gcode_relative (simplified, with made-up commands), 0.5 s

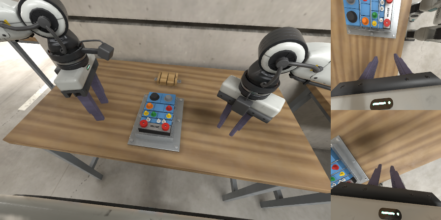R 390 -171 112, 0 0 -100, -61 -79 0, 32. L 400 240 153, 0 0 -100, -98 -19 0, 60. Base. Head 5 52. Camera 145 7 490, 62 6 -78, 10 -100 0

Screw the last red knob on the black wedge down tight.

M2
